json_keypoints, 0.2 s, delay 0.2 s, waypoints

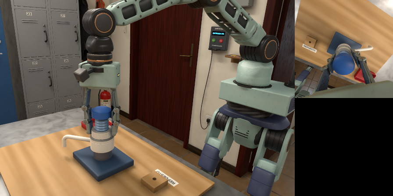R 667 -142 126, 0 0 -100, 67 -75 0, 58. Camera 978 363 408, -66 -69 -31, -73 68 4
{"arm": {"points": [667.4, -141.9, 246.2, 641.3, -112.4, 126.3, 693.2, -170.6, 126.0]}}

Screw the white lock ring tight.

{"arm": {"points": [668.2, -140.8, 244.7, 650.8, -110.6, 124.8, 685.3, -170.5, 124.6]}}
